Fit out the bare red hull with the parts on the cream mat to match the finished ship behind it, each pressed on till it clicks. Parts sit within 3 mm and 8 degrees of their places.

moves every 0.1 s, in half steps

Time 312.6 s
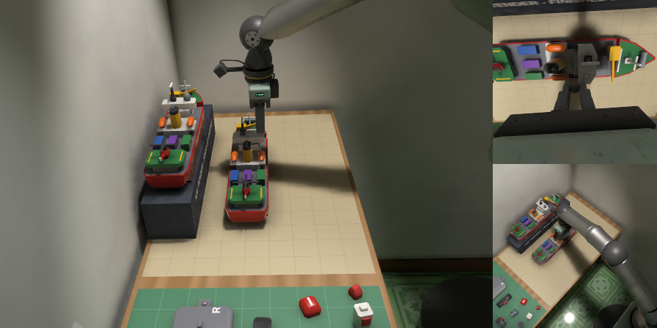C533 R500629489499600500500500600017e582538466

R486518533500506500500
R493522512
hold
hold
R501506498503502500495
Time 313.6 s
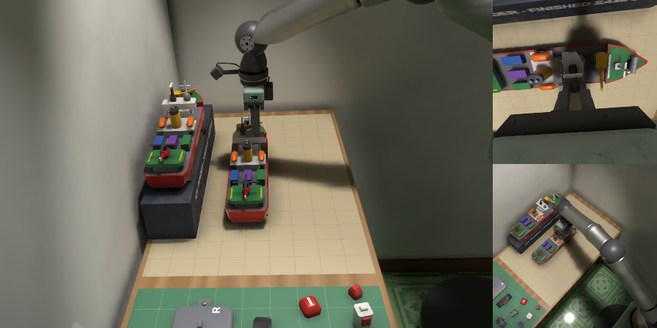C533 R498635493500600501504499600017e579543468

R500510500
hold
hold
R500510500498516499500
R501510498498532499500
R501510498500536500500
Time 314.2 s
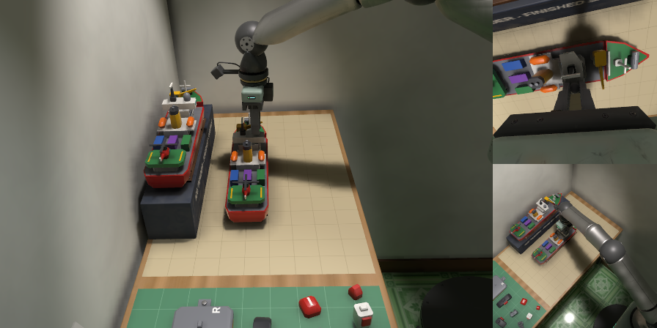C533 R498635493500600500515500599017e579544468

R501510498500536500500
R501510498500538497500
R500510500500538497500
R500504500500536500500
R501502498499534502500e497502485
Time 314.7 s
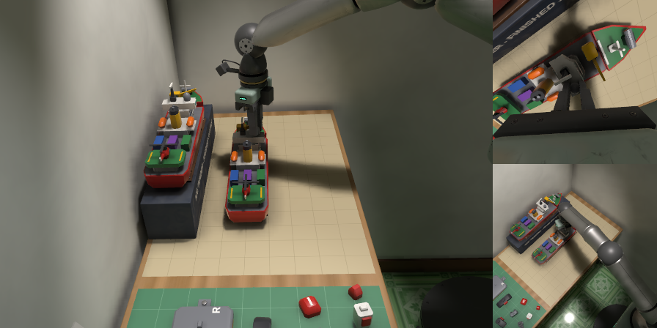C533 R498636493500600500548500588017e578545466

R501502498500522500500
R500502500
hold
hold
R500502500500492500500
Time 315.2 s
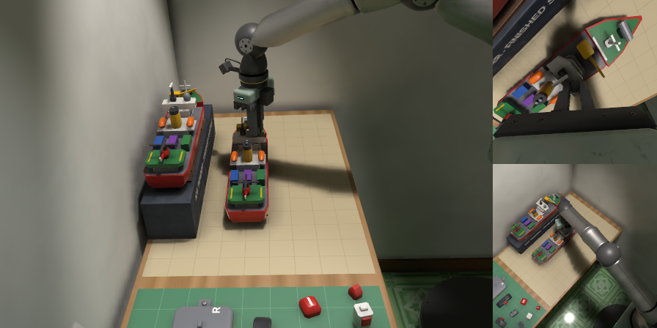C533 R498636493500600500555500583017e578545464

R500500500500486500500
R501502498500488500500
hold
R500504500
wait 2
R500504500500500500490
hold
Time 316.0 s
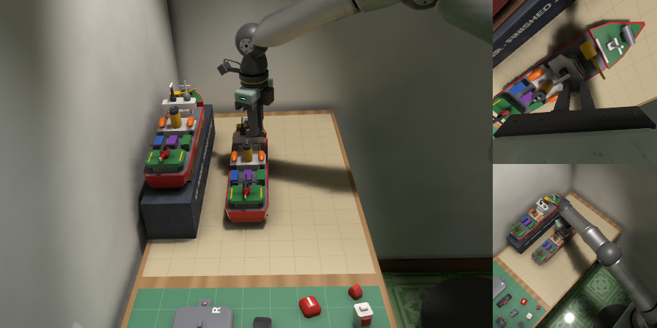C533 R498636493500600500549500587017e578545464

hold
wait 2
R500512500
R500520500
R500526500
R501532498
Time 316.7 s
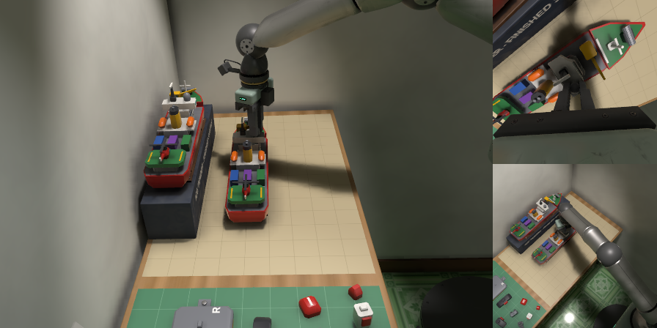C533 R498636493499600501549500587016e578545464

R501534498
R501538498
hold
hold
hold
R501522498
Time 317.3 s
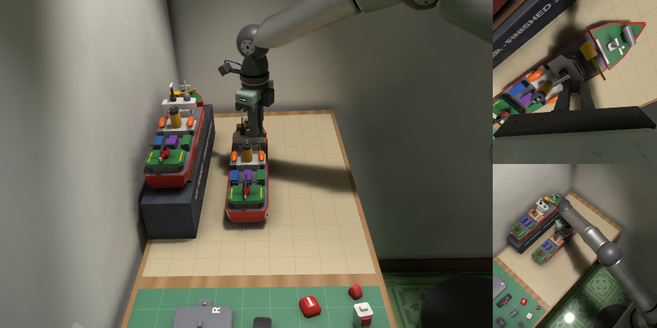C533 R498636493498600501549500587016e578545464

R501510498
R501502498
R501498498
hold
hold
R503496500498500499510
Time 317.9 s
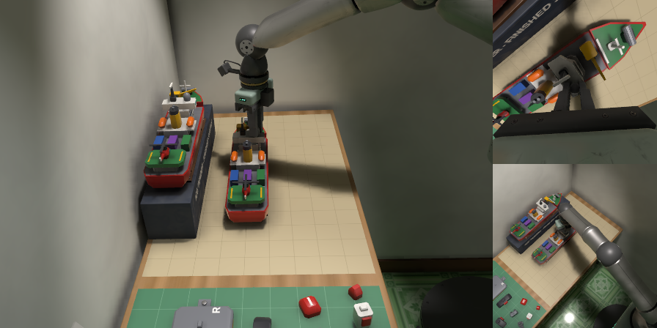C533 R498636493499600501550500587016e578545464

R503496500498500499507
hold
R500500500
hold
hold
R498472499502498501500
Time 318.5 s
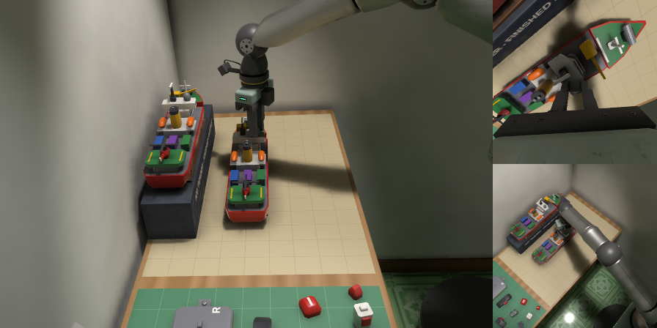C533 R499636493500600500550500587023e578545465

R498444496502494507500
R500444484502480520500
R500460474505466532540
R498468470510462539540
R498472470511460540540
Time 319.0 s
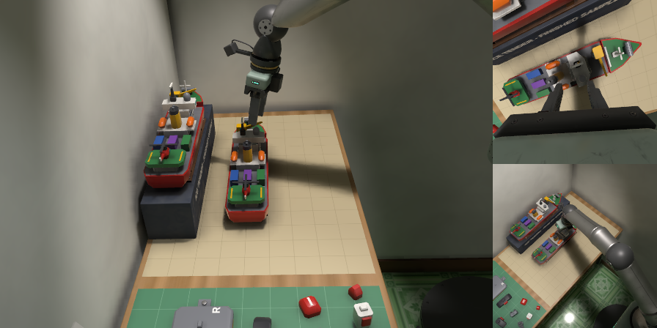C533 R498623488478597502529505596060e590528462

R498476470514460540521
R499478473515466538500
R499486482510480523500
hold
R500502500500500500500
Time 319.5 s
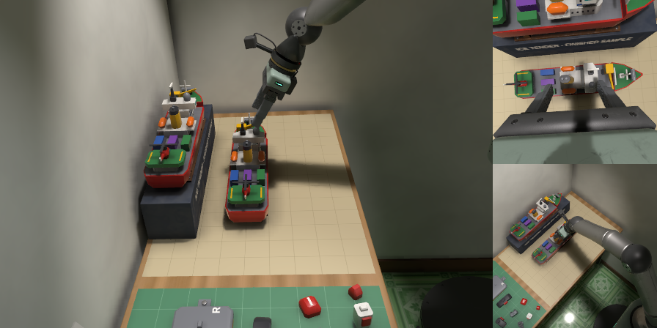C533 R498619483453588502503499600081e600518464

R500500500
R503498500
R518488499
R540478499
R561466498
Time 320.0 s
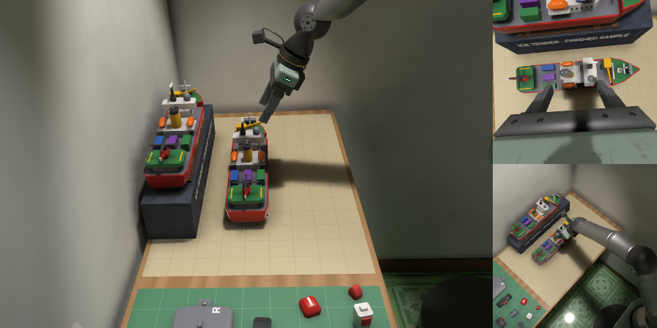C533 R504616483453588502504499600081e604515464

R572462497
R577460498
R574462498
R564466498
R549472496
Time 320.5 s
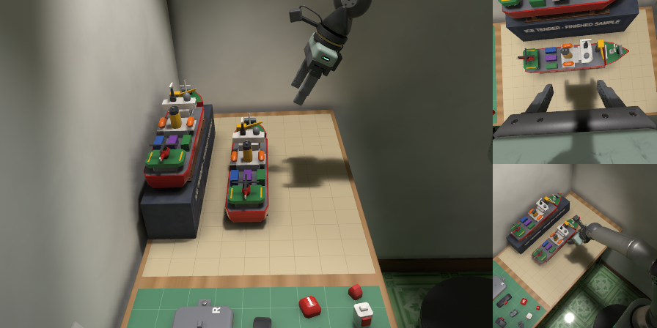C533 R523605482453588502504499600081e623504463

R527486499
hold
hold
R500500500
hold
